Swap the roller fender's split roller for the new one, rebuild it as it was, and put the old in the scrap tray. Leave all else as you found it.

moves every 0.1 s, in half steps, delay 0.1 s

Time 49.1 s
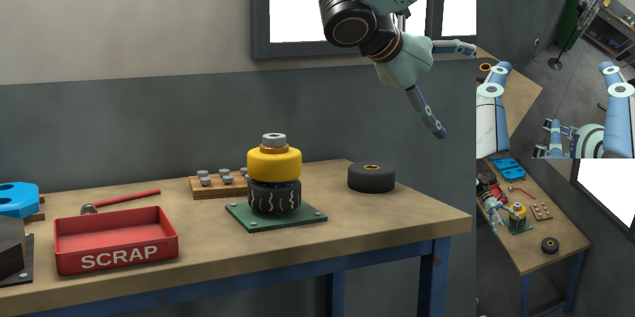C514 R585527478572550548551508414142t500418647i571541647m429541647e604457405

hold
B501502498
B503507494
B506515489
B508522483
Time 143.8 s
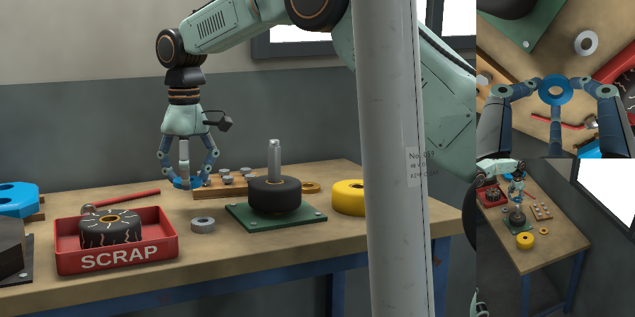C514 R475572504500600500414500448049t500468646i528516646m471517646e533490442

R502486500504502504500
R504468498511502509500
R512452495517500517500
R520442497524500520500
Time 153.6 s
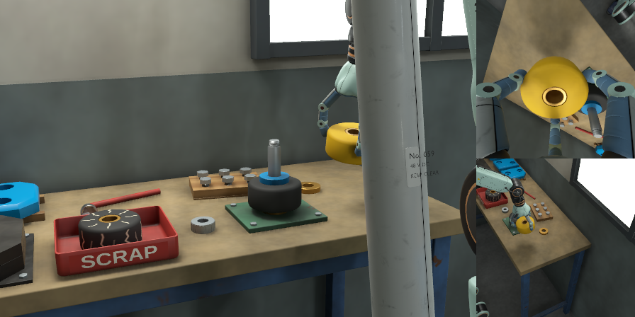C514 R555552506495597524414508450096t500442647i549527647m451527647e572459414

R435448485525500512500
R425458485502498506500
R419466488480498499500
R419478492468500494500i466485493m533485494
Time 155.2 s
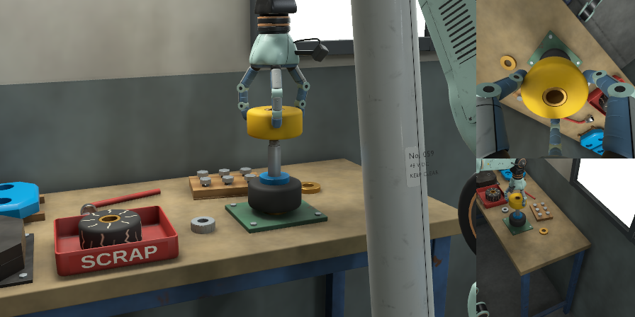C514 R517541500500600500414500449096t500443647i548527647m451527647e560466425

R500516498
R500522498
R500526500m535485493
R502536498
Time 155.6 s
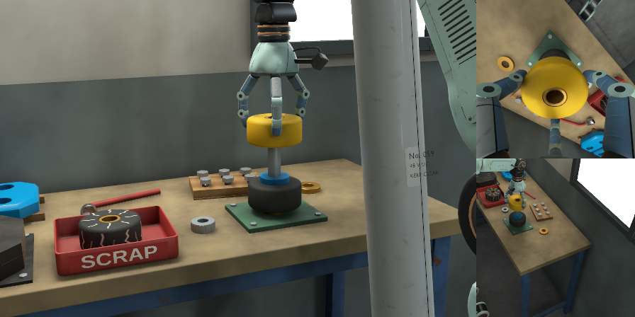C514 R517545500500600500414500449096t500443647i548527647m451527647e560466426

R502544498
R500550500
R500552500
R502540498
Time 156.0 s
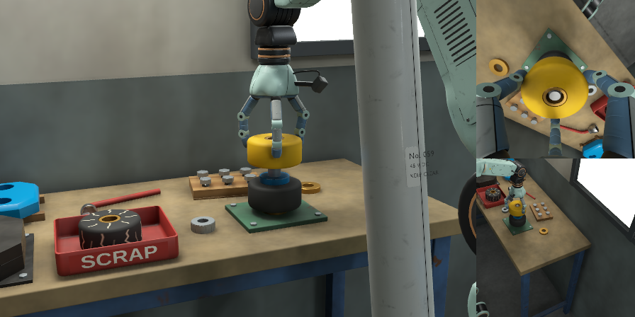C514 R517556500500600500414500449096t500443647i548527647m451527647e559467428

R502522498
hold
R500500500
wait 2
R500502498t500510500i482492499m518493499
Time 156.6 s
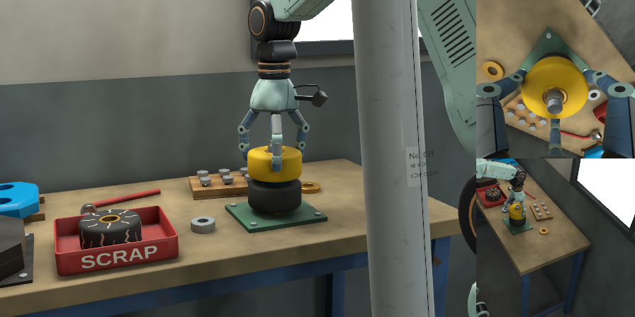C514 R517561500500600500414500449097t500443647i548527647m451527647e558468429

Rt500499500i500500501m500500501
Rt500498500i502501500m498501500
R500502500t500496500i503502500m497502500
Rt500491500i509505500m493505500
Ri508505500m493506500
Rt500496500m496503500
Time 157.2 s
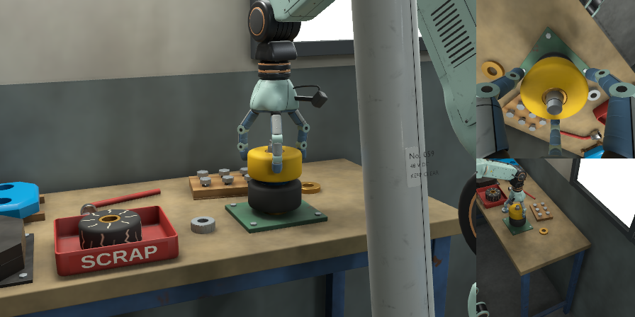C514 R517561500500600500414500449112t500435647i555531647m444531647e558468429

Ri501501499
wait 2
R500492500
R500476500
R500452500
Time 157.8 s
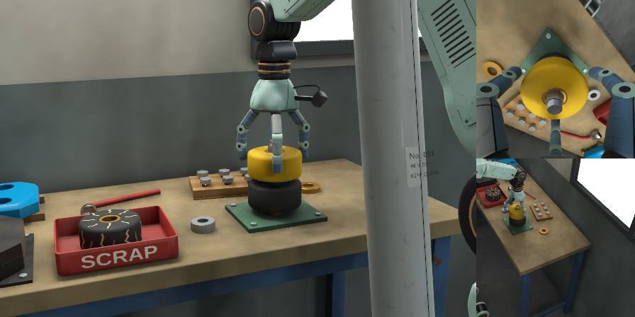C514 R517561500500600500414500449117t500433647i557533646m442533647e558468429

R500426500
R507424512506500502500t500505499i496498500m503498499
R520442533517500509500
R532470550525500512500t500504500i495497501m504498500
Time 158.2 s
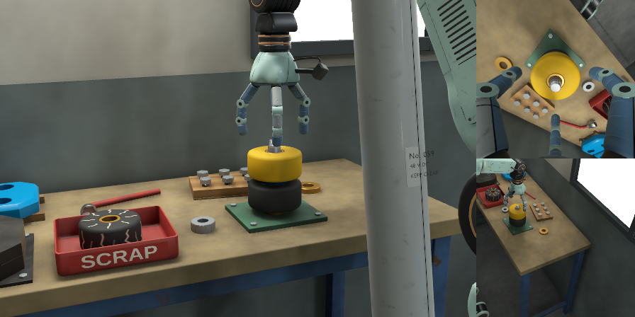C514 R517547501499600502414500449115t500434647i557533646m443533647e560466426

R536488562531500514500t500502500i495497500m505498500
R537500566533500514500t500509500i495497500m505497500
R539508565535502512500i496498500m504498500
R541520567533502508500t500508500i495497500m509495500
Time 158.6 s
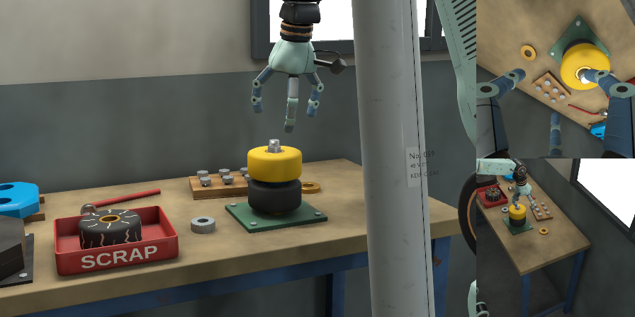C514 R525543514489597523414503449102t500441647i550529646m449530646e566463422

R541534571526502504500t500506500i495497500m505497500
R537548572510500499500t500506500i490494500m510494500
R531560562487500491500t500506500i495497500m504497500
R522568549471500488500i496497500m504497500
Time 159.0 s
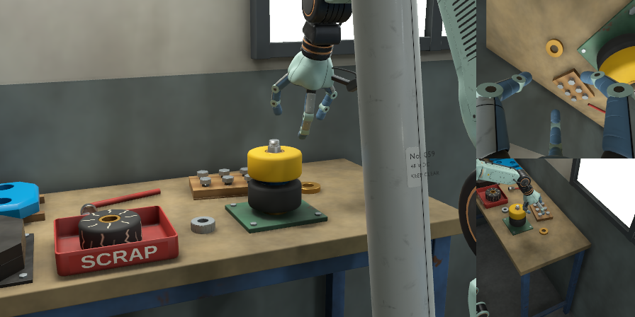C514 R533549529487591539414508450084t500451647i544525646m456525646e567465426

R515572535467500486500t500501500i499499500m502499500
R510574523467500488500t500507499i489494499m511494499
R505572516467500490500t500502500i498499500m502499500
R503564512471500492500t500509499i490495498m510495498
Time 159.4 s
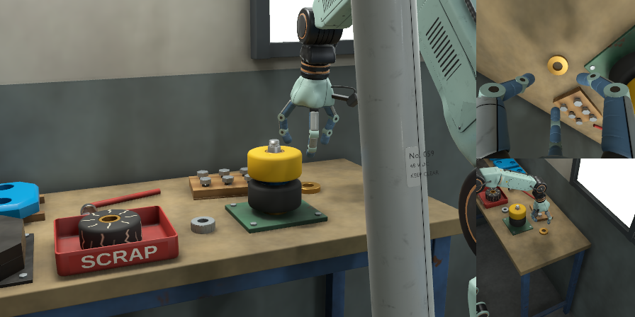C514 R538565537495599516414504449072t500456646i538522646m462522646e562478446

R500550506479500493500t500498500i503502500m497502500
R500530502490500497500
Ri505503501m495503501
hold
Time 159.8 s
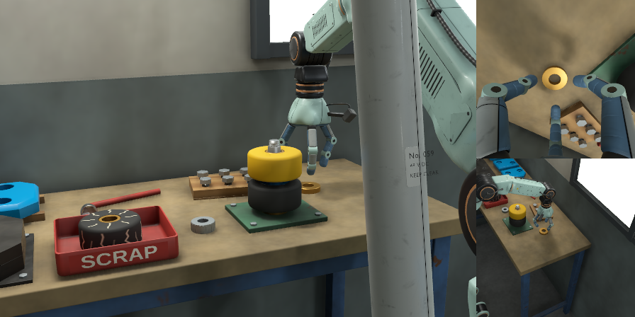C514 R538576538500600500414500448067t500458646i536521646m464521646e559490457

hold
hold
R500512500
R500524502
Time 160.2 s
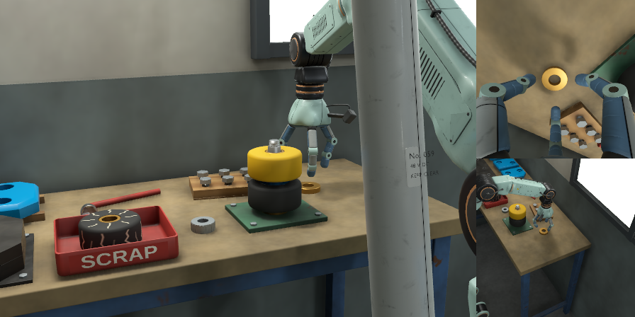C514 R538576538499600500414500448071t500456646i538522646m462522646e559490457

R500538502
R500546502
R500538500
R500526500
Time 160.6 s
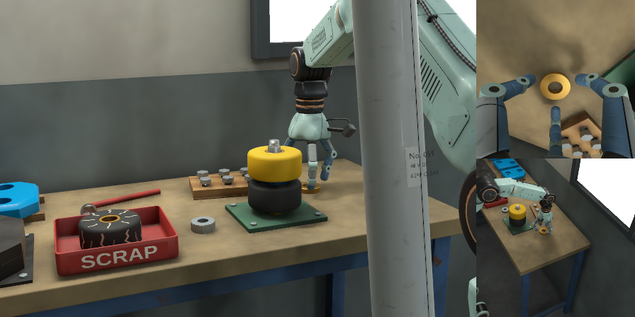C514 R538585538500600500414500448071t500456646i538522646m462522646e559493458

hold
R500504500
hold
Rt500511500i490494500m510494500
hold
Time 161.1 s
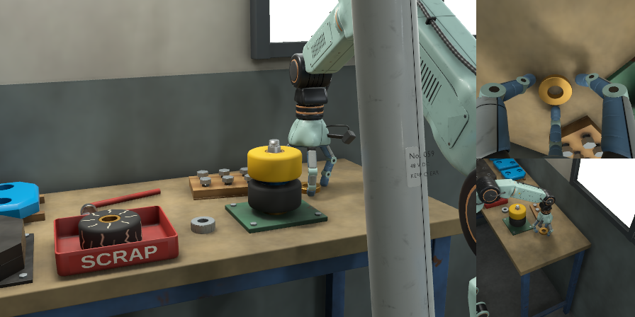C514 R538587538499600500414500448071t500456646i538522646m462522646e559494459

Rt500511500i490494500m510494500
Rt500503500i496498499m504497499
Rt500512496i485491494m516491493
Rt500521492i473485487m528484486
Rt500526489i469482483m532482482
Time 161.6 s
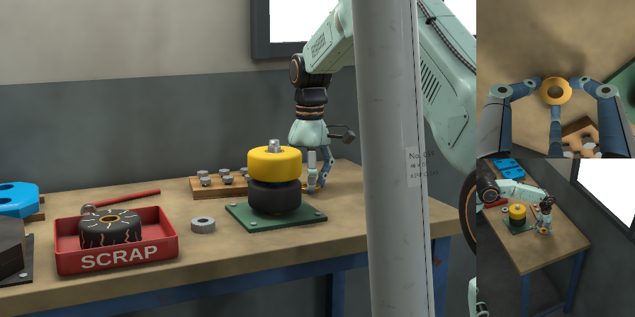C514 R538587538499600500414500448049t500467646i528516646m472516646e559494459

Rm531482483
R500492500
R500480500
R500462500
R500440500
